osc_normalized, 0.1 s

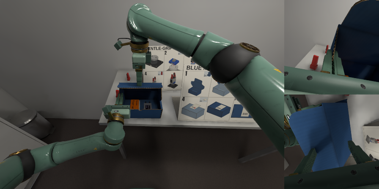R 529 11 235, -5 1 -100, 100 -2 -5, 80. L 514 111 133, 100 0 9, 0 -100 1, 2. Base. Head 0 45. Camera 142 0 511, 71 0 -70, 0 -100 0

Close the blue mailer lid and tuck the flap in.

[0.004, 0.001, -0.075, 0.000, 0.000, 0.000, -0.45, 0.000, 0.000, 0.000, 0.000, 0.000, 0.000, 0.94, 0.000, 0.000, 0.000, 0.000, 0.000]
